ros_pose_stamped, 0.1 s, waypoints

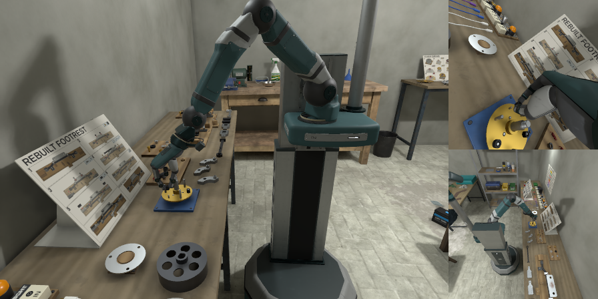R 317 -515 82, 0 1 -100, 42 -91 -1, 0, tips 15 37 124, 16 58 125, 7 44 63. Base. Camera 1022 -243 508, -92 -10 -39, -10 99 -4
pose: {position: {x: 0.3166, y: -0.5152, z: 0.0821}, orientation: {x: -0.977, y: -0.215, z: 0.000, w: 0.003}}
gripper: {position: 0.0000}
thumb: {thumb_x: 0.0154, thumb_y: 0.0365, thumb_z: 0.1241}
index: {index_x: 0.0158, index_y: 0.0578, index_z: 0.1253}
middle: {middle_x: 0.0068, middle_y: 0.0443, middle_z: 0.0630}
base: {forward: 0.0000, left: 0.0000, turn_left: 0.000}

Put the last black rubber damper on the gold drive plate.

pose: {position: {x: 0.3161, y: -0.5152, z: 0.0706}, orientation: {x: -0.977, y: -0.215, z: -0.001, w: 0.002}}
thumb: {thumb_x: 0.0164, thumb_y: 0.0445, thumb_z: 0.1220}
index: {index_x: 0.0171, index_y: 0.0497, index_z: 0.1227}
middle: {middle_x: 0.0067, middle_y: 0.0443, middle_z: 0.0628}
base: {forward: 0.0009, left: 0.0000, turn_left: 0.000}
